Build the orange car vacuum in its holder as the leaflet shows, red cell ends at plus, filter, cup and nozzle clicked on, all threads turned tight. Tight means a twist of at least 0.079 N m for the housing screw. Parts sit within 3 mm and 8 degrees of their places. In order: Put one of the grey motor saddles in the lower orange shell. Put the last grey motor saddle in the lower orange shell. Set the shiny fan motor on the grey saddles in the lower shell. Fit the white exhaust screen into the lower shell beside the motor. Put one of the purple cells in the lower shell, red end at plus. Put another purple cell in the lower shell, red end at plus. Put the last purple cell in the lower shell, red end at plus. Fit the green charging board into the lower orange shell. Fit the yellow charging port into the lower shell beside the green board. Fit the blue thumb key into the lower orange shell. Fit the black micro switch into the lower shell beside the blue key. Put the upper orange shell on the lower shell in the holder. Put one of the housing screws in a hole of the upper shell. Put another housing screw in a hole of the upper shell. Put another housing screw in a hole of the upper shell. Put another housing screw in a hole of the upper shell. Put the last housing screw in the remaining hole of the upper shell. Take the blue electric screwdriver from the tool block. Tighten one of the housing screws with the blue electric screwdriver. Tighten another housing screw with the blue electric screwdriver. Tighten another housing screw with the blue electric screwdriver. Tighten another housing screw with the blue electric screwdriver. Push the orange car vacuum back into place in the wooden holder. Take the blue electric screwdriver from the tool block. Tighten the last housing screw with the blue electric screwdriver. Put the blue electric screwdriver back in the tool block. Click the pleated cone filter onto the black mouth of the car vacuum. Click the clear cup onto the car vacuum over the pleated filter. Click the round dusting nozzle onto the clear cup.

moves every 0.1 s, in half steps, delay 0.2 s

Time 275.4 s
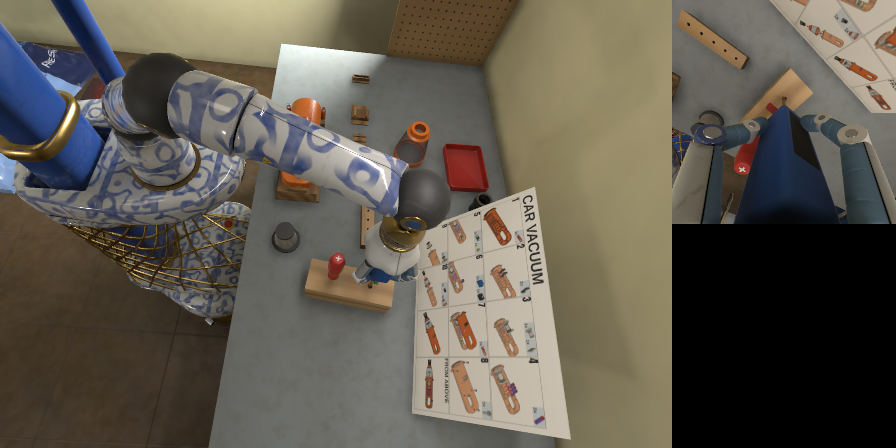C564 R536650303500600500506500400041t500472645i526514646m476515646e459581331

R444456589e435432548
R439476597
R435488600i457478467
R433490602
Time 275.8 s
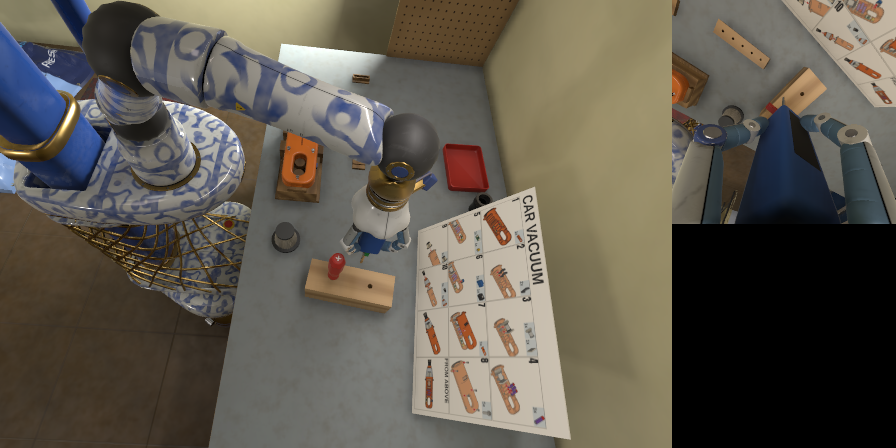C564 R528640315501600500506500400041t500472645i526514646m476515646e449570339

R435492602
R435492602
R435492602
R435492602
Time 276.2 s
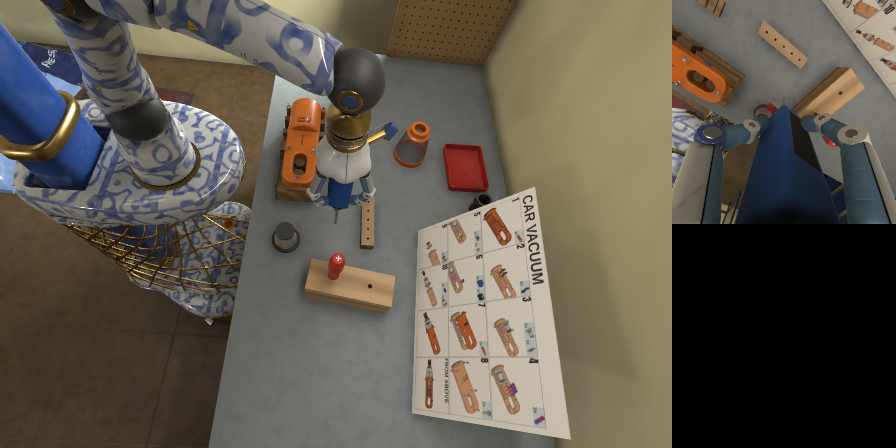C564 R514638337501600499506499400041t500472645i525514646m475515646e435558355

R435494602
R438498596
R457508565
R478516535
